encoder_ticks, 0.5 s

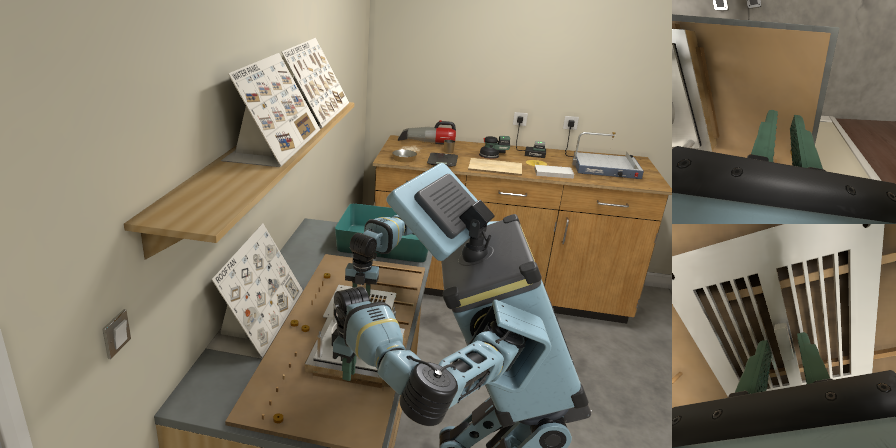R joints 109 61 -84 118 87 -90 -26, 440 -283 55, 0 1 -100, -99 12 0, 32. L joints 136 60 -94 118 104 -97 42, 428 281 182, 1 1 -100, 29 96 1, 17. Torso joints 411. Base. Camera 330 1455 1141, 11 -90 -42, -99 -12 2
3284,2741,1087,3394,3034,1023,1754,32,3594,2727,978,3393,3234,943,2527,17,411,0,0,2048

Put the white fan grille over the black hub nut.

3268,2740,1080,3394,3012,1036,1756,0,3594,2727,978,3393,3233,943,2527,17,411,0,0,2048
